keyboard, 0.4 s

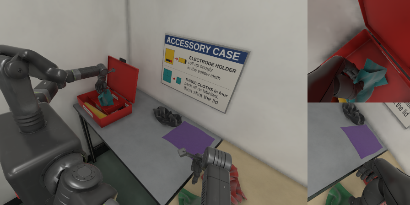R 204 596 359, -11 98 -13, 28 16 95, 50, tips 15 14 124, 21 79 126, 4 79 125, -12 80 122, -28 82 110. L -371 637 1074, 23 95 -22, 67 -32 -67, 0, tips 17 -45 122, 21 -60 125, 4 -59 125, -12 -55 122, -27 -57 109. Base. Camera 1559, 3 55 83, 100 -5 0

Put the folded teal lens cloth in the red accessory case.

L> a2 f15 s1 e2
